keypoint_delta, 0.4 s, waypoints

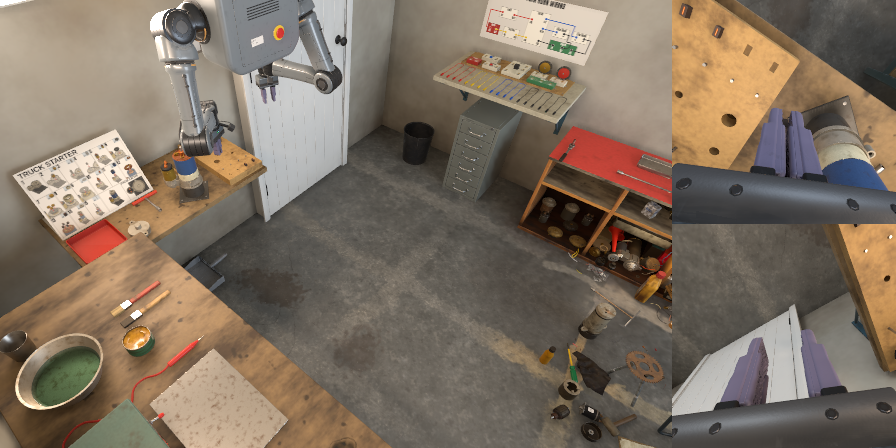R -309 989 1796, 0 100 0, -87 0 -49, 35. L -514 1087 1508, 1 100 1, -32 1 -95, 7. Base. Camera 1266, 1 72 70, 100 -1 0

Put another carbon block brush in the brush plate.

R500500500 L451454469508500504492501493 B500500500
